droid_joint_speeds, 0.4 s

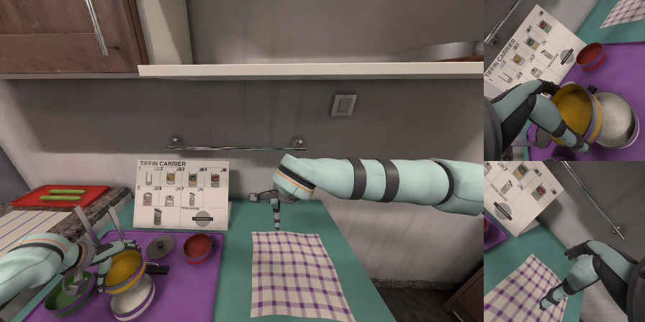R joints 107 54 -80 110 -139 94 -125, 526 -71 246, 0 0 -100, 100 0 0, 81, tips 13 -10 103, 18 89 104, 3 90 105. L joints 6 75 3 126 85 -76 46, 432 352 115, 0 -1 -100, -97 23 0, 81, tips 12 15 101, 18 -95 101, 3 -93 104. Torso joints 221. Base. Camera 170 5 576, 90 4 -43, 4 -100 -1

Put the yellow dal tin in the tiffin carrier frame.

[0.00, 0.00, 0.00, 0.00, 0.00, 0.00, 0.00, 0.00, 0.000, 0.000, 0.000, 0.000, 0.000, 0.000, 0.000, 0.000, 0.000, -0.13, -0.01, 0.29, -0.71, 0.40, 0.14, -0.87, 0.00, 0.000, 0.000, 0.000, 0.000, 0.000, 0.000, 0.000, 0.000, 0.000, 0.000, 0.000, 0.000, 0.000]
